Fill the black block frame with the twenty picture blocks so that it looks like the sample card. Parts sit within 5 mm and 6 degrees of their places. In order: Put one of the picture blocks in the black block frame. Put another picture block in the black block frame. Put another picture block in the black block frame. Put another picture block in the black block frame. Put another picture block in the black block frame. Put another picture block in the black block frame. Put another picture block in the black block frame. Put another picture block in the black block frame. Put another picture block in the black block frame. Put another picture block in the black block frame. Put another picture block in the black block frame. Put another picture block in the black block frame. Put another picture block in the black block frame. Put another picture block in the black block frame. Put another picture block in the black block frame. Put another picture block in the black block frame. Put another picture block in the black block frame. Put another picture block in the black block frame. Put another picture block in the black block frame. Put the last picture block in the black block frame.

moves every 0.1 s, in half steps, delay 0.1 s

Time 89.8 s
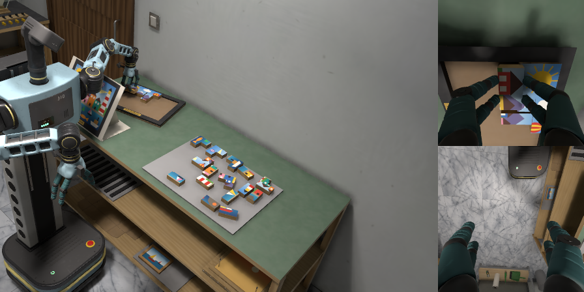C536 R413752507500600500557500582112t519434631i519566631m481566631r481434631e340708489 L415807785501600500542500591035t518525630i519474631m481475631r481525631e391722719

hold
hold
L496498498
hold
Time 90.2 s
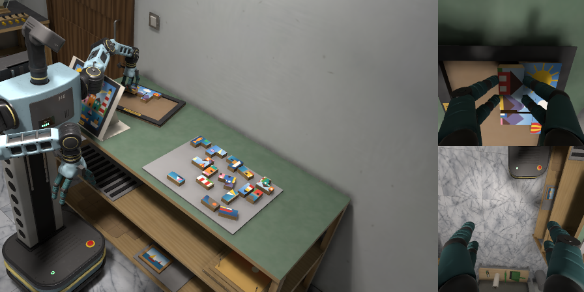C536 R414752507500600500557500582112t519434631i519566631m481566631r481434631e340708489 L415807785501600500542500591035t518525630i519474631m481475631r481525631e391722719

L499498499
L499500496
L497500491
L493502487500502500500
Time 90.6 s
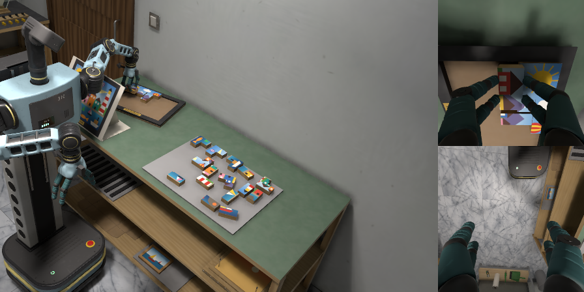C536 R414752507500600500557500582112t519434631i519566631m481566631r481434631e340708489 L415807785500600500542500591035t518525630i519474631m481475631r481525631e391722719

L493502487
L495506491
L497510494
L497512497
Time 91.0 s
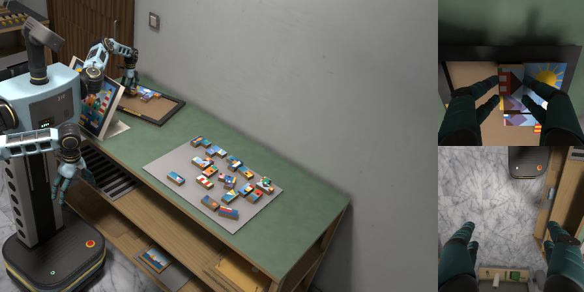C536 R414752507500600500557500582112t519434631i519566631m481566631r481434631e340708489 L415809783500600500542500591035t518525630i519474631m481475631r481525631e390721719

L499514499
L499514499
L499514499
L499512499
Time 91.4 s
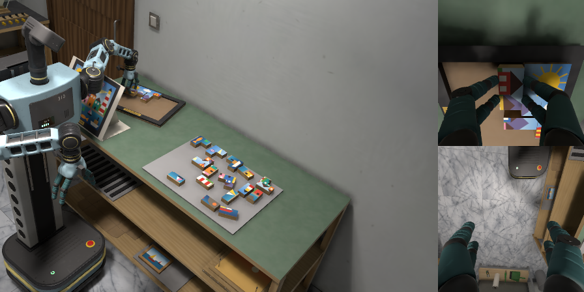C536 R414752507500600500557500582112t519434631i519566631m481566631r481434631e340708489 L415811783500600500542500591035t518525630i519474631m481475631r481525631e390722719

L499508501
L500504506t500494499i500511497m500511497r500490497
Lt500498499i500503499m500503499r500497499
Lt500501500i500499500m500499500r500501500
